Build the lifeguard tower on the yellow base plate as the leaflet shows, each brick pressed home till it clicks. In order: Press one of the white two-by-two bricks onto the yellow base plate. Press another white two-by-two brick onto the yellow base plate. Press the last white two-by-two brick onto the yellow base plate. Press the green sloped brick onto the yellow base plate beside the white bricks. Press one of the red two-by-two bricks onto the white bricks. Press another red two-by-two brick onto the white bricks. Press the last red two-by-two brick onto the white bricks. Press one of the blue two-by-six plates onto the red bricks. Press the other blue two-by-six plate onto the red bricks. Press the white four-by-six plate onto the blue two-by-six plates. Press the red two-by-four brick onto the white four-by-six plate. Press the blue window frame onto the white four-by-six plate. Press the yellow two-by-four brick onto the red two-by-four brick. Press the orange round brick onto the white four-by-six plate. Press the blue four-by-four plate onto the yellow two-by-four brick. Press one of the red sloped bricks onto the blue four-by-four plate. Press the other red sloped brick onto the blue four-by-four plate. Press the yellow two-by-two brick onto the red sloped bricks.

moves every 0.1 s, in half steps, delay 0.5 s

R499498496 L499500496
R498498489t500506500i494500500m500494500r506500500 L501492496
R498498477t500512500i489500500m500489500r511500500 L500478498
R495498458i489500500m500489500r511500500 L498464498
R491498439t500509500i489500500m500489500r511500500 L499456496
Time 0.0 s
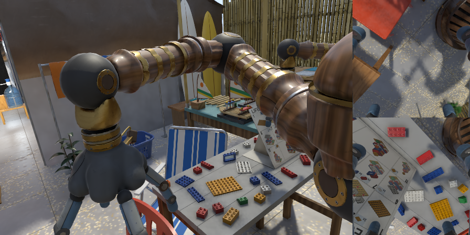C520 R609598496500600500416500445195t500390679i609500679m500609679r391500679e709542474 L465585339500600500584500555195t500610679i610500679m500390679r390500679e532517417

R488500419t500506500i489500500m500489500r511500500 L499460496
R486502400t500505500i489500500m500489500r511500500e491494504 L499472496
R486520400t500505500i489500500m500489500r511500500 L499484496
R488542412t500507500i489500500m500489500r511500500
R491554437t500508500i489500500m500489500r511500500
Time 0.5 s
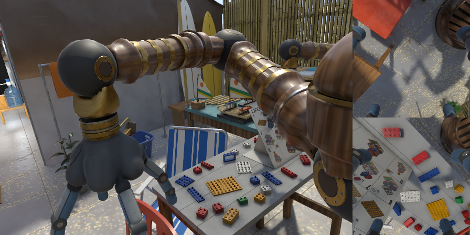C520 R607598488500600500416500445174t500403679i597500679m500597679r403500679e710543474 L465578339500600499584501555195t500610679i610500679m500390679r390500679e533514416

R494550466t500508500i489500500m500489500r511500500
R497540483t500508500i489500500m500489500r511500500
R499526492t500509500i489500500m500489500r511500500
R501512496t500509500i488500500m500488500r512500500
Rt500509500i488500500m500488500r512500500
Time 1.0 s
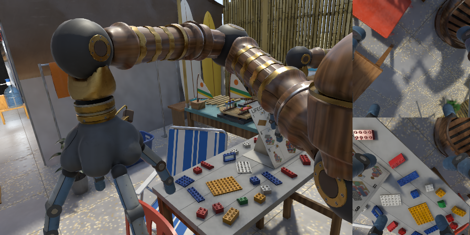C520 R605606465500600501416501445148t500413679i580500679m500580679r420500679e707546476 L465574339500600500584500555195t500610679i610500679m500390679r390500679e533512415

R498498498t500509500i488500500m500488500r512500500
Rt500511500i487500500m500487500r513500500
Rt500512500i487500500m500487500r513500500
Rt500512500i487500500m500487500r513500500
Rt500513500i487500500m500487500r513500500
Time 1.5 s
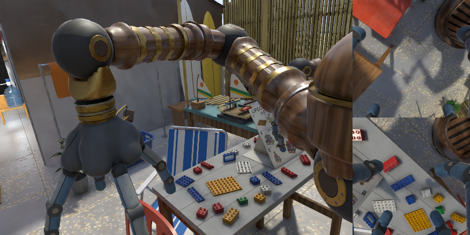C520 R605613464500600500416500445118t500426679i564500679m500564679r436500679e707551476 L465574339500600500584500555195t500610679i610500679m500390679r390500679e533512415

R499496494t500513500i487500500m500487500r513500500 L499500494
Rt500513499i487500499m500487499r513500499
Rt500513499i494500499m500494499r506500499
Rt500513500i494500500m500494500r506500500
Rt500512500i497500500m500497500r503500500
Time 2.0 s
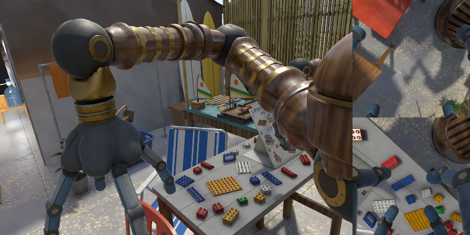C520 R604613464500600500416500445082t500444679i545500679m500545679r455500679e707551476 L465574339500600500584500555195t500610679i610500679m500390679r390500679e533512415

Rt500502499i493500498m500493498r507500498
Rt500501500i499500500m500499500r501500500 B504500502
Rt500502499i497500499m500497499r503500499 B513499506
Rt500510497i489500495m500489495r511500495 B523499510
Rt500516494i480500490m500480490r520500490 B532499514
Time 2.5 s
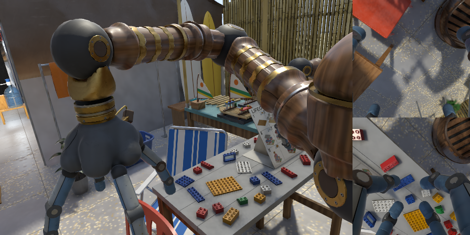C520 R604613463500600500416500445050t500464679i533500679m500533679r467500679e707551476 L465574338500600500584500555195t500610679i610500679m500390679r390500679e533512415

Rt500500501i503500501m500503501r497500501 B538499517
B540498518
B539498517
L504498491502500500500 B533499515
B525499511
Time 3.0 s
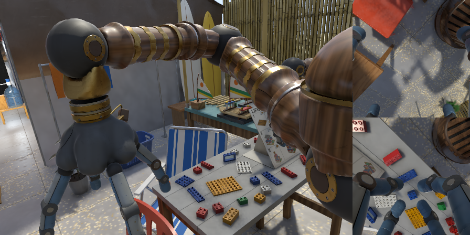C520 R596613470500600500418500443028t500473676i522500674m500521674r479500674e698551486 L460574342500600500582500557195t500610679i610500679m500390679r390500679e526513421

Rr499500501 B515499507
hold
hold
hold
hold
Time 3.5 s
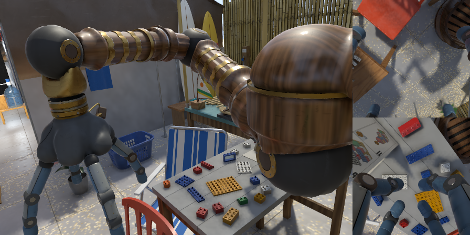C520 R577613486500600500421500438043t500468678i531500678m500531678r469500678e679551507 L449574349500600500579500562195t500610679i610500679m500390679r390500679e510512431

hold
hold
hold
hold
R501498496
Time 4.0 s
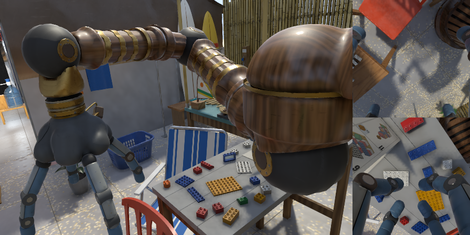C520 R576612486500600500422500438043t500468679i531500678m500531678r468500679e677551508 L449574349500600500578500562195t500610679i610500679m500390679r390500679e509512432

hold
L498496498
Re498498502 L498492498e502496502
L500490498e502492502
L501488496e502490502
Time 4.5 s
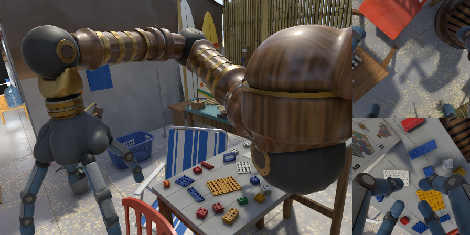C520 R576613487500600500422500438043t500468679i531500678m500531678r468500679e677551509 L448574349500600500578500562195t500610679i610500679m500390679r390500679e509512432

R501500496e498496500 L499484496e502488502
Re498494500 L499480496e502484502
Re498492500 L501478496e502482502
Re498492500 L501476496e502480502
Re498492500 L498472498e502476502
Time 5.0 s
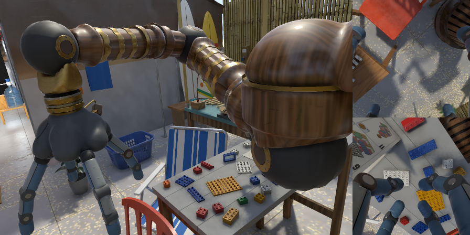C520 R576613487500600500422500438043t500468679i531500678m500531678r468500679e677550509 L448572349500600500578500562195t500610679i610500679m500390679r390500679e509510432

Re498490500 L498470498e502472502
Re498486500 L501468496e502470502
Re498486498 L501464496e502470502
Re498486498 L499462496e502468502
Re498486498 L499462496e502466502
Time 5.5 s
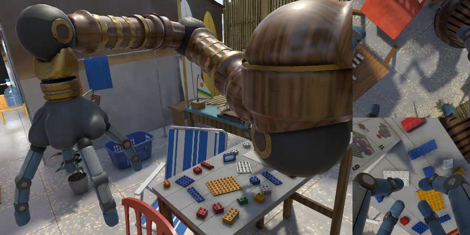C520 R576613487500600500422500438043t500468679i531500678m500531678r468500679e677547508 L448565349500600500578500562195t500610679i610500679m500390679r390500679e509503432

Re498484498 L501460496e502464502
Re498484498 L501458496e502462502
Re498484498 L499458496e502462502
Re498484498 L499456496e502462500
Re496484497 L501454496e504464501
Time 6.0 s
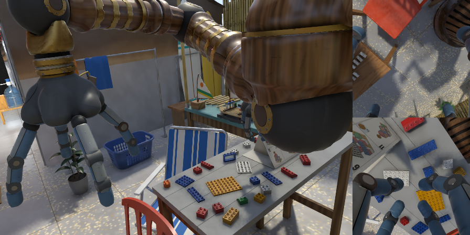C520 R576613487500600500422500438043t500468679i531500678m500531678r468500679e678543507 L448555349500600500578500562195t500610679i610500679m500390679r390500679e509493432

Re496486497 L500456498e504466503
Re497484495 L498462498e502466502
Re497482495 L499462496e500464502
Re497482495 L499460496e502464502
Re497482495 L499460496e502464502
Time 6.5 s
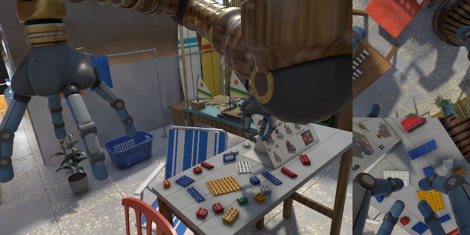C520 R576613487500600500422500438043t500468679i531500678m500531678r468500679e678538506 L448543349500600500578500562195t500610679i610500679m500390679r390500679e509482432

Re497482495 L501460496e502464502
Re497482495 L501460496e502464502
Re495482495 L501458496e502464502
Re495480495 L499458496e502462502
Re495480495 L499460496e502462502
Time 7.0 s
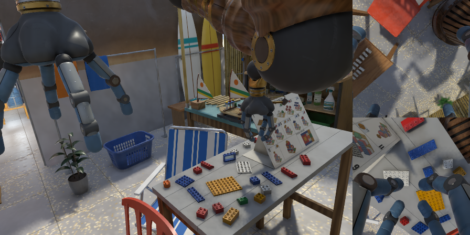C520 R576613487500600500422500438043t500468679i531500678m500531678r468500679e678533505 L448532349500600500578500562195t500610679i610500679m500390679r390500679e509471432

Re495480495 L499462496e502464502
Re495480495 L499462496e502466502
Re495482495 L501464496e502466502
Re495482495 L501466496e502468502
Re495480495 L499470496e502470502
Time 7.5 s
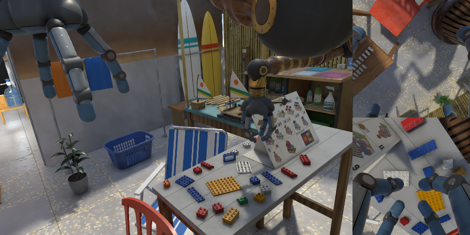C520 R576613487500600500422500438043t500468679i531500678m500531678r468500679e677528503 L448520349500600500578500562195t500610679i610500679m500390679r390500679e509459432

Re495482495 L499472496e502472502
Re494486497 L501474496e502478502
Re494490497 L501476496e502482502
Re494490497 L499480496e502484502
R500496498 L499482496e502486502
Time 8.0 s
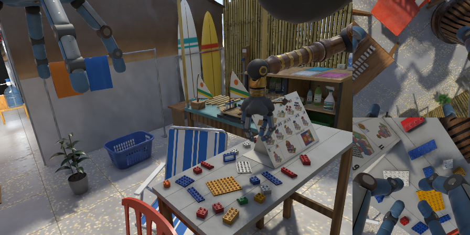C520 R576613487500600500422500438043t500468679i531500678m500531678r468500679e677522501 L448511349500600500578500562195t500610679i610500679m500390679r390500679e509449432

L501486496e502490500
L501488496e504494503
R499496496 L499492496e504496503
L499496496
hold
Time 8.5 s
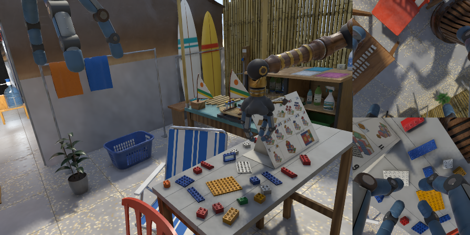C520 R576613487500600500422500438043t500468679i531500678m500531678r468500679e676519500 L448505349500600500578500562195t500610679i610500679m500390679r390500679e509443432

hold
R500490488500502500500
R499482473500506500500
R500484447502514500500
R498494420500522500500
R498508400500530500500
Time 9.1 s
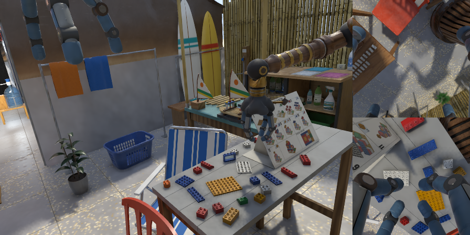C520 R576613487500600500422500438043t500468679i531500678m500531678r468500679e676518500 L448503350500600500578500562195t500610679i610500679m500390679r390500679e509441432

R497526392500538498500
R496560408500544498500
R496590432500544500500
R499596459500538500500
R500588478500530500500
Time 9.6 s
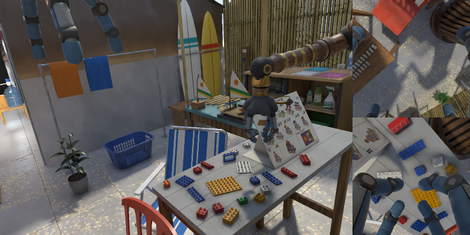C520 R575611473499600500414499449043t500468679i531500678m500531678r468500679e675526496 L448503350500600500578500562195t500610679i610500679m500390679r390500679e509441432

R500568490500520500500
R501546494500510500500
R501528496500506500500
R500518498
R500512498
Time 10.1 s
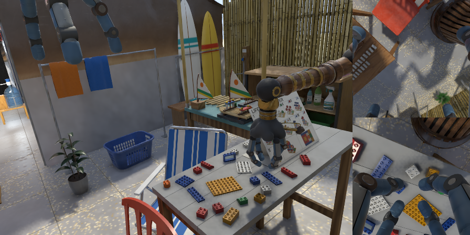C520 R575631455500600500401500485043t500468679i531500678m500531678r468500679e674547483 L448503349500600500578500562195t500610679i610500679m500390679r390500679e509441432

R500506498
R500502498
hold
hold
R498524498502500502500
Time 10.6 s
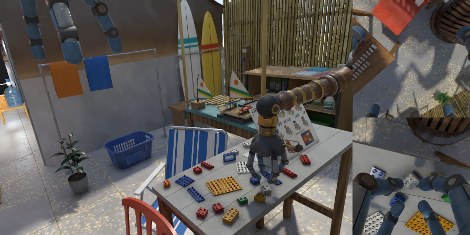C520 R575642454501600500400501493043t500468679i531500678m500531678r468500679e673550480 L448503349500600500578500562195t500610679i610500679m500390679r390500679e509441432

R498546500502502502500
R500544500
R502530500
R500522498
R500518498t500502501i498500501m500498501r503500500
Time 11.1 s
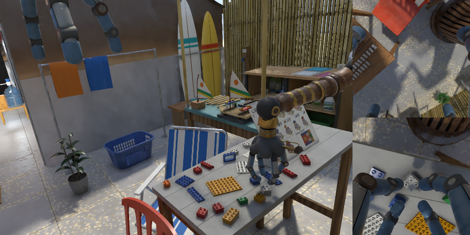C520 R575643454500600500400500493043t500468679i531500678m500531678r468500679e673551479 L448503349500600500578500562195t500610679i610500679m500390679r390500679e509441432

R501510496t500508501i493500501m500493501r509500500
R500506498t500512500i489500500m500489500r513500500
Rt500513500i487500500m500487500r513500500
Rt500508499i492500499m500492499r507500499
Rt500509494i486500492m500487492r513500491
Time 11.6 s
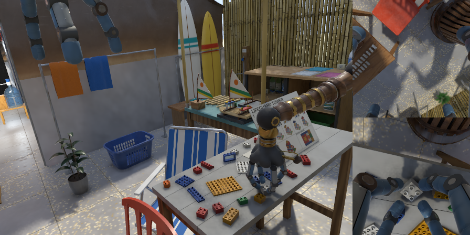C520 R575654454500600500400500494043t500468679i531500678m500531678r468500679e672553477 L448503350500600500578500562195t500610679i610500679m500390679r390500679e509441432

Rt500517488i474500482m500474482r526500482
Rt500523483i466500475m500466475r534500475
Ri467500478m500467478r532500478
Rt500522486m500468479
Ri468500479
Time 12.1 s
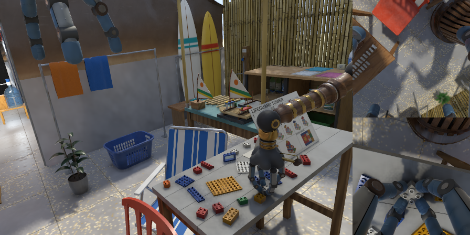C520 R575655454500600500400500494027t500477681i524500681m500524681r477500681e672553477 L448503349500600500578500562195t500610679i610500679m500390679r390500679e509441432

hold
R500496498
R500486498
R496476499
R477470506500496500500e482502507
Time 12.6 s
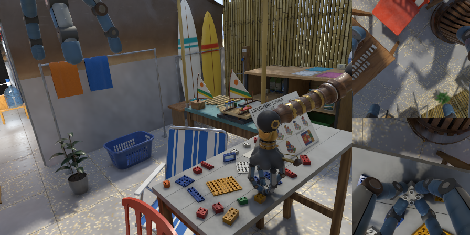C520 R575655454500600500400500494025t500478678i523500678m500523678r478500678e672553477 L448503349500600500578500562195t500610679i610500679m500390679r390500679e509441432

R455470514500490500500
R429478524500484498500
R411490531500482498500
R418498528500484500500
R435500521502488502500
